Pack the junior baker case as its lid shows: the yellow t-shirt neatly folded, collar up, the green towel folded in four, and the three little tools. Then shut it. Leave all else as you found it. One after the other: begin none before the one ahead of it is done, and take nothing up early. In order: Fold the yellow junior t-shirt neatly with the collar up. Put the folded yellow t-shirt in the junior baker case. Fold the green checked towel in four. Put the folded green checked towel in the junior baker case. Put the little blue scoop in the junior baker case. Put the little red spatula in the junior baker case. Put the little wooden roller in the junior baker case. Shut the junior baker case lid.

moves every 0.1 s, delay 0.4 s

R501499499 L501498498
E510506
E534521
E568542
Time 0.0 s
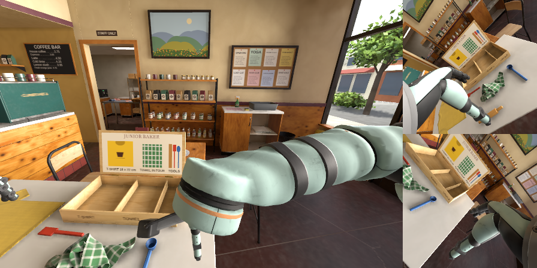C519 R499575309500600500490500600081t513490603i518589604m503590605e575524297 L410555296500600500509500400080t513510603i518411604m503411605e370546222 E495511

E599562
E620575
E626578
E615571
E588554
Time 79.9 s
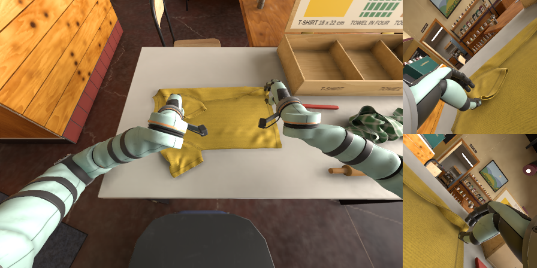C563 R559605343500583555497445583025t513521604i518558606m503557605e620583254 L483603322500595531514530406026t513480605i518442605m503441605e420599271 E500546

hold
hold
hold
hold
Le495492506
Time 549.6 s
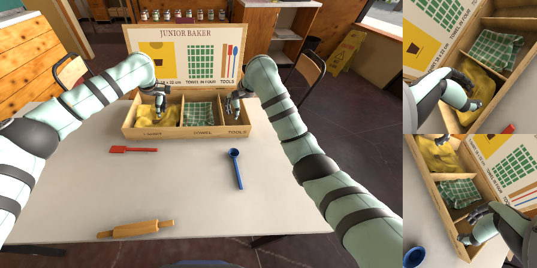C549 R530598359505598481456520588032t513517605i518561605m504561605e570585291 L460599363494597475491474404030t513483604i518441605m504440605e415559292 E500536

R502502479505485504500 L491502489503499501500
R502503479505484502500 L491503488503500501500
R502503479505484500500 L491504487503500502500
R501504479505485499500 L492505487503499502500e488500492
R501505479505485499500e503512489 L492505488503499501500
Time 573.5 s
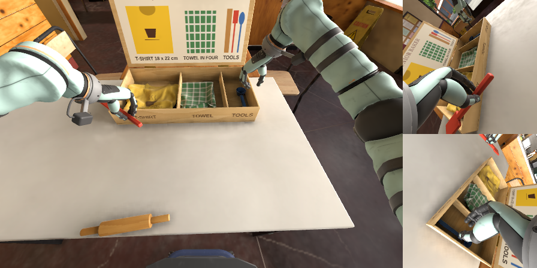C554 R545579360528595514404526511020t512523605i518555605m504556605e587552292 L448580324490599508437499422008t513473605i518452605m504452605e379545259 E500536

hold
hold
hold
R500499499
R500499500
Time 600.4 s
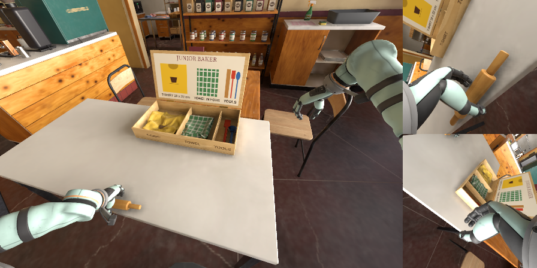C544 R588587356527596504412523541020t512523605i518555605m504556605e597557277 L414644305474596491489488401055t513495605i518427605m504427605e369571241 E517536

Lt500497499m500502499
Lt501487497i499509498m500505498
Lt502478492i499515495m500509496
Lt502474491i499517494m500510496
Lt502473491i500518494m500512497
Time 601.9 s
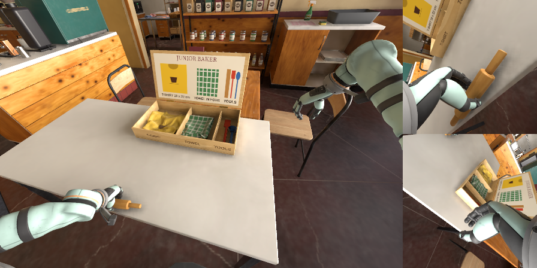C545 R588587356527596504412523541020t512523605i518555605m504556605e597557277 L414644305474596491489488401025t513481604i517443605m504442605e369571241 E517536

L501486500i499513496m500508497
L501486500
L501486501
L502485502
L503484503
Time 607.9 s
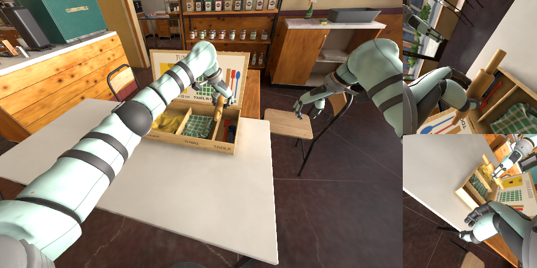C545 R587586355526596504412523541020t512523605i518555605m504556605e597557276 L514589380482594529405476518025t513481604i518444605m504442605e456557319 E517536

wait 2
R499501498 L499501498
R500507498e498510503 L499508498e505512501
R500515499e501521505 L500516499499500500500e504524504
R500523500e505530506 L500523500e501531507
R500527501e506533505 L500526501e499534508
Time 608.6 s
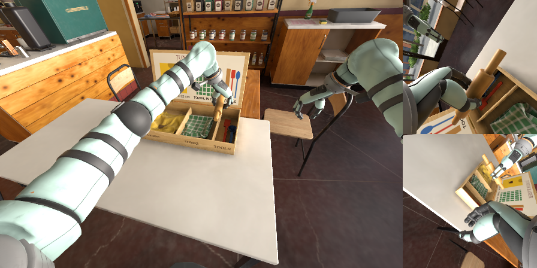C545 R587586355526596504412523541020t512523605i518555605m504556605e597557276 L514589379482594529405476518025t513481604i518444605m504442605e455557319 E517536

R499524500500500500500e506530505 L499523499e498531508
R499519497e507526505 L499519497e498528508
R499516496e507524505 L499516497e498525508
R499517497e506523506 L499516498e499524509
R500517499e506522506 L499517499e499524509
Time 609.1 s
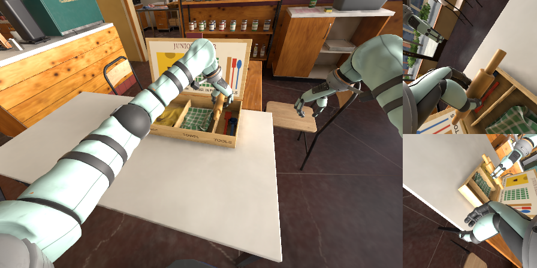C547 R586588351527596504412523541020t512523605i518555605m504556605e598561272 L513590375482594528405477518025t513481604i518444605m504442605e453562316 E517536

R500516499e507522506 L499516499e498523509
R500515499e508521506 L499514499e498522510
R499515498e509521506 L499514498e497522510
R499512497e510519505 L499512497e496521511
R499506497e510515506 L499507498e496517512
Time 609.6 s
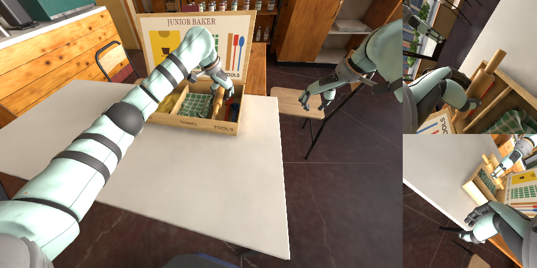C550 R583586344527596504412523541020t512523605i518555605m504556605e601561267 L510588367482594529404476518025t513481604i518444605m504442605e447563313 E517536

R499499497e506506504 L499499498501500500500e498507507
R500496498501500500500e500499502 Le500499502
R499495497501500500500 L499495497
hold
hold
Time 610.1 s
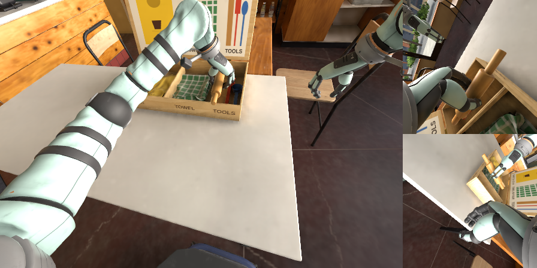C554 R580577335527596504411523540020t512523605i518555605m504556605e606556260 L507580358482594529404476517025t513481604i518444605m504442605e440558309 E517536

L502501503
L503500506500501500500
L503499507501502500500
L504499508502501499500
L506500510502501499500
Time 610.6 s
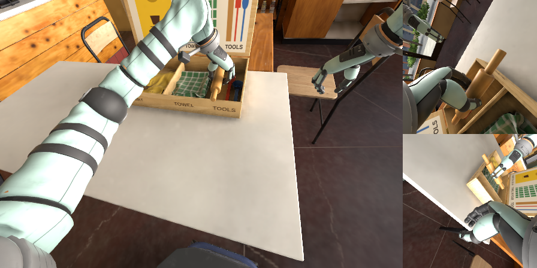C554 R580575334527596505411523540020t512523605i518555605m504556605e606554260 L506578358482594529404476517025t513481604i518444605m504442605e439557309 E517536

L506501513502502500500
L507502514502502500500
L507503515503502500500
L507507515
L507510513
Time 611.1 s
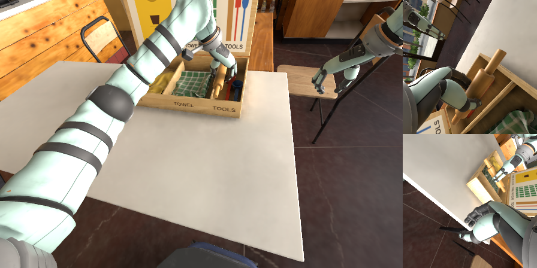C555 R580576334527596505411523540020t512523605i518555605m504556605e606554259 L509578363483594531405477519025t513481604i518444605m504442605e444556309 E517536

L504512507
L501512502
L499512499
L499511498
L499509498
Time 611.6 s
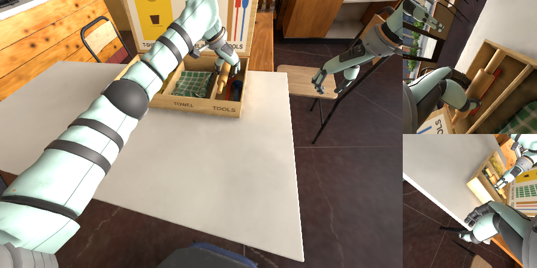C555 R580576334527596505411523540020t512523605i518555605m504556605e606554259 L513582372484593533405476521025t513481604i518444605m504442605e455553309 E517536

L499507498
hold
hold
hold
L498499498
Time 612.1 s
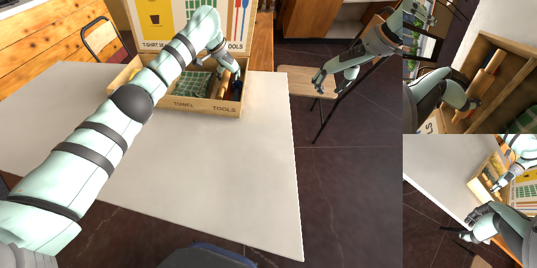C555 R580576334527596505411523540020t512523605i518555605m504556605e606554259 L513590373484593534405476521025t513481604i518444605m504442605e456556308 E517536

L499501498
L499503498
L499504498
L499504497
L499503497
L499503498
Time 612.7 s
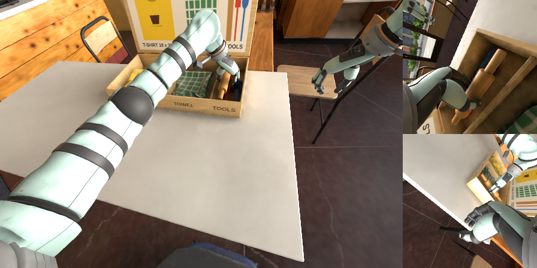C555 R580576334527596505411523540020t512523605i518555605m504556605e606554259 L513591373484593534405476521025t513481604i518444605m504442605e455557308 E517536

L499504498
L499504498
L499504498
L499504498
L499503497
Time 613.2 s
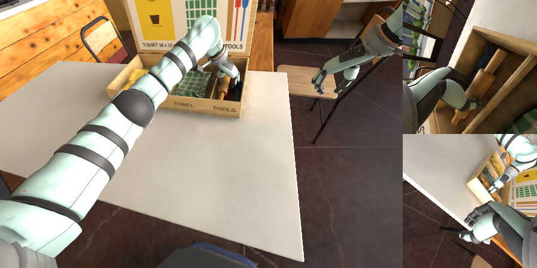C555 R580576334527596505411523540020t512523605i518555605m504556605e606554259 L514594372484593534405476521025t513481604i518444605m504442605e455559308 E517536

L499503497
L499503498
L499504498
L499505498
L499498499t503474492i499514496m500509497
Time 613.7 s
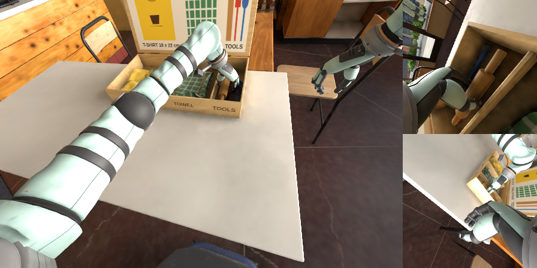C555 R580576334527596505411523540020t512523605i518555605m504556605e606554259 L513598372484593534405476521025t513481604i518444605m504442605e455561308 E517536

Li499513497
hold
Li500514496
hold
hold
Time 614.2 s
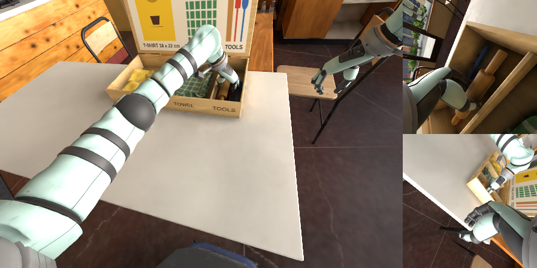C554 R580576334527596505411523540020t512523605i518555605m504556605e606554260 L514599373484593534405476521025t512482604i518445604m504443605e455561308 E517536

Lt502476493i499513496
Lt502477493m501508497
Lt500499500i500492500m500493500
Lt500499500m500492500
Lt500499500i502493499m499492499
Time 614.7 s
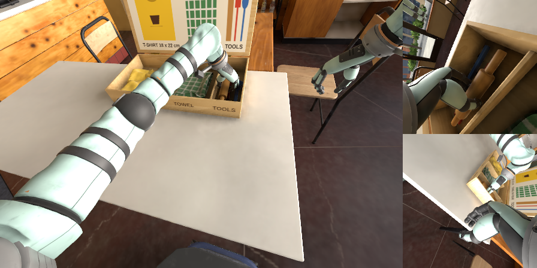C555 R580576334527596505411523540020t512523605i518555605m504556605e606554259 L514598373484593534405476521025t513482605i518444605m503443605e455561308 E517536

Lt500499500i503491500m499495500
Li503490500m500501500
Li502491501
Li500496501
Li498502501m500502500
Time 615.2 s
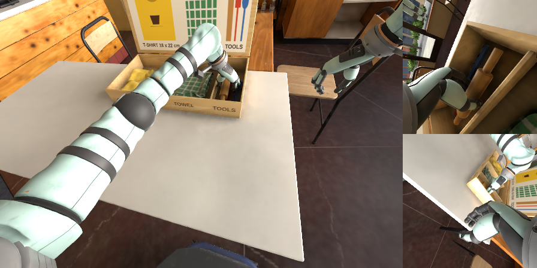C555 R580576334527596505411523540020t512523605i518555605m504556605e606554259 L514598373484593534405476521032t513482605i517439605m503436605e455561308 E517536

Li497506501
Li497506501
Li498506501
Li500502501
Li503498501
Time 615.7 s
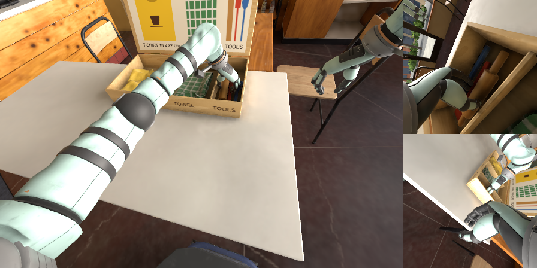C554 R580576334527596505411523540020t512523605i518555605m504556605e606554260 L514598373484593534405476521032t513481605i519436605m503437605e455561308 E517536

L499498498i505493500
L499493498i505494499
L500487498i504494499
L500481498i500496499
L499476497i498499500m500499500
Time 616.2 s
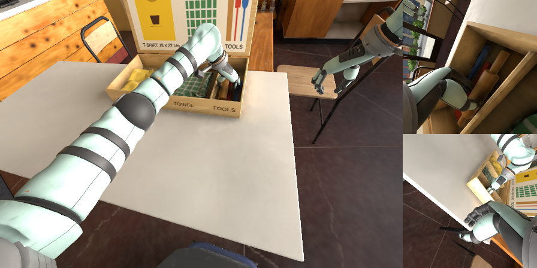C555 R580576334527596505411523540020t512523605i518555605m504556605e606554259 L514598373484593534405476521029t513482605i516442606m503438605e455561308 E517536

L499470495i497501500
L498468493
L496470491
L493476486t500501500
L489480480
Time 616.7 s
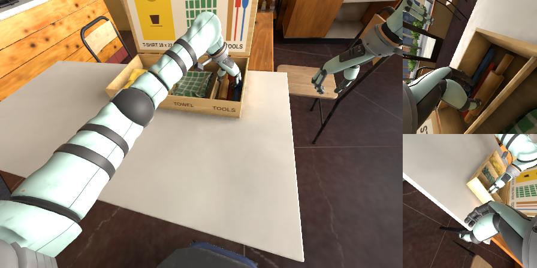C555 R580576334527596505411523540020t512523605i518555605m504556605e606554259 L514591372484593534405476521032t513481605i520435605m503438605e455557308 E517536

L487485476
L486489476
L487493478
L489496481
L492498485
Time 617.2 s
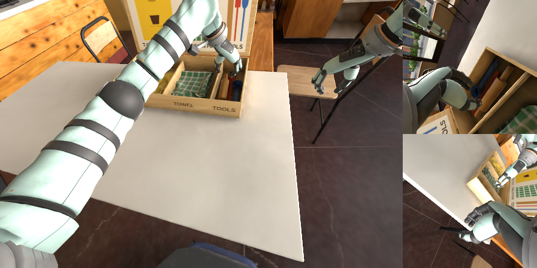C555 R580576334527596505411522540020t512523605i518555605m504556605e606554259 L511577366484592535405476520032t513482605i518437605m503437605e449554309 E517536

L496499492
hold
hold
hold
hold
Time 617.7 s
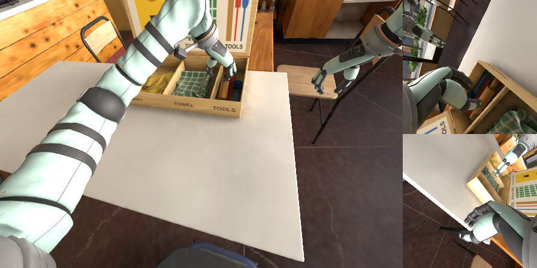C555 R580576334527596505411523540020t512523605i518555605m504556605e606554259 L506573355484592535405476520033t513482605i518437605m503437605e438557309 E517536

hold
hold
L499499500
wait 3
R499493498e497495501 L499493498501500500500e501493499
R499485497501500500500e495484499 L499485497e500482496
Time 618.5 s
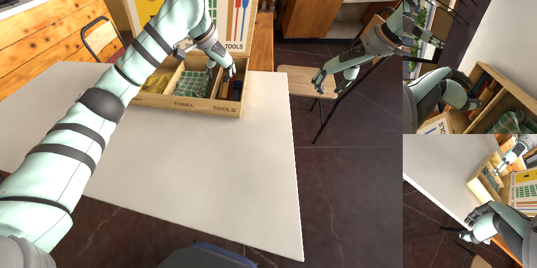C555 R580576334527596505411523540020t512523605i518555605m504556605e606554259 L505574355484593534405476521033t513482605i518437605m503437605e437557309 E517536

R499477497e492475497 L499477497e502473492
R499472497e489470497 L499472497501500499500e504469491
R499470497e488469499 L499470497e506469491
R499475499e487473499 L500475499e508472491
R500480500e487476499 L500480500e508475491
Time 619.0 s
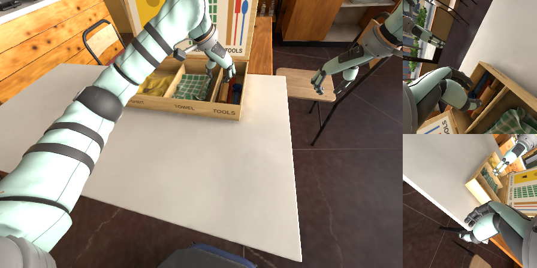C554 R580575335527596505411522541020t512523605i518555605m504556605e607555260 L506573357484592535405476520033t513482605i518437605m503437605e437556310 E517536

R500482500e487477499 L500482499e508477491
R500480499501500499500e487477499 L499480499e508477491
R499479498e486476499 L499479499e509476491
R499479498500500500500e485475500 L499479499e510475491
R500480499e483476501 L500480499e511476491
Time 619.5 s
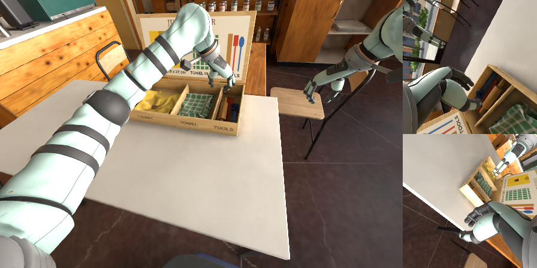C549 R584578344527596505412522541020t512523605i518555605m504556605e604555267 L509576366485592535405476521033t513482605i518437605m503437605e442556315 E517536

R499484500e482478502 L500484499500500500500e512478491
R499489500e483481502 L500489500e512482491
R500495499499500500500e488490503 L499495500499500501500e511491494
R500500499e493498503 L499500499
Re496501503 L500501499500500500500
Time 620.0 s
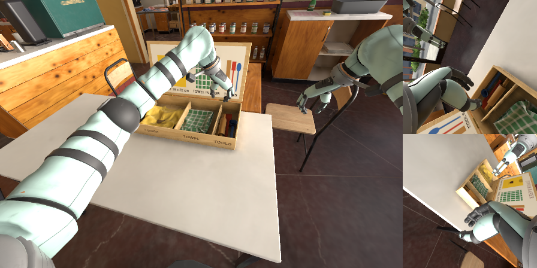C546 R587583352527596505412522541020t512523605i518555605m504556605e600557273 L512581375485592536405476521033t513482605i518437605m503437605e448558319 E517536

hold
L499496498
R499496496i500501501
R499496495502500500500t500494500i500507501m500506500 L497497496
R500496494504499500500t500488499i500512500m500512500 L494498494500499499500
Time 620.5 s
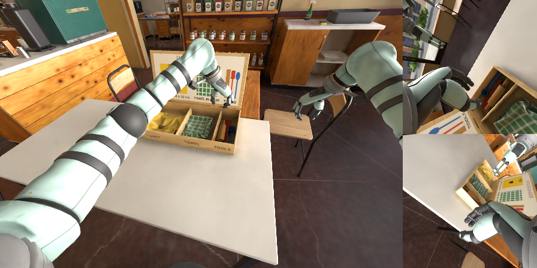C545 R587587355526596504412522541020t512523605i518555605m504556605e597557276 L513585378484593534406476522033t513482605i518437605m503437605e452559319 E517536

R501496493505498501500t500485500i500515500m500515500 L493498493500498499500
R501496492505498501500 L492498493499498499500
R500496492506498501500t500494500 L491499492499498499500
R501496491506497501500 L490499492499497499500
R501496490507497501500 L489499491499497499500
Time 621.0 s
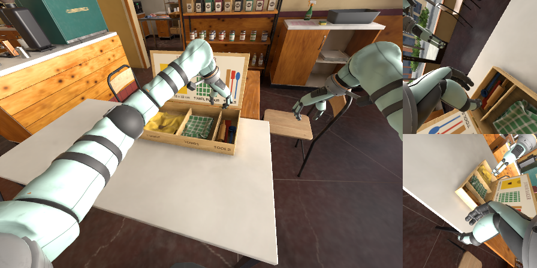C545 R588586354526596508411521541036t512516605i518564606m504564605e599559274 L512585376485593534405477521033t513482605i518437605m503437605e449560319 E517536

R501496490508497501500 L488499490499497499500
R501495489508497501500 L487499489499497499500
R501495488509496502500 L486499488499497498500
R502495487510496502500 L484500487498496498500
R502495486511495502500 L483500487498495498500
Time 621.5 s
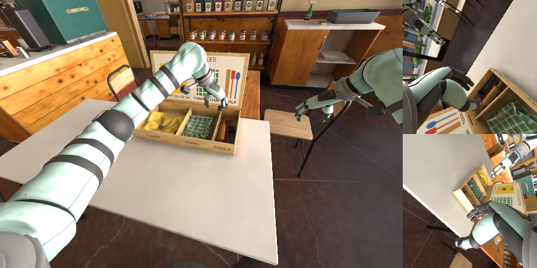C545 R588585350524595521409514539052t512508605i518572606m504572605e607565268 L507585372485593532404479516033t513482605i518437605m503437605e442563319 E517536

R502495485512495502500 L482500486498495498500
R503495484512495502500 L481500485498495498500
R503495483513494502500 L480500483498495498500
R503495483514494502500 L478501482498495498500
R502494482515494503500 L477501483498494498500
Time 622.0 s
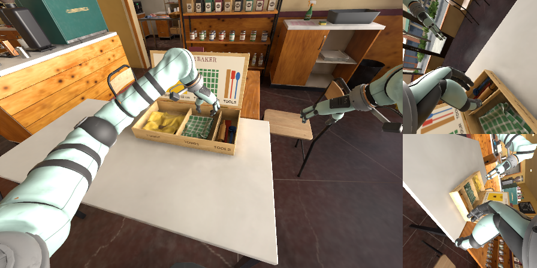C544 R589583345519589541406504533052t512508605i518572606m504572605e615572258 L499586366486595529402482509033t513482605i518437605m503437605e430566317 E517536

R503494482515494503500 L477501483498494498500
R503495482515493502500 L477501482498494497500
R503496482515493502500 L476500481497494497500
R503495482516494502500 L476501481497494498500
R504495483516494502500 L477501482498494498500
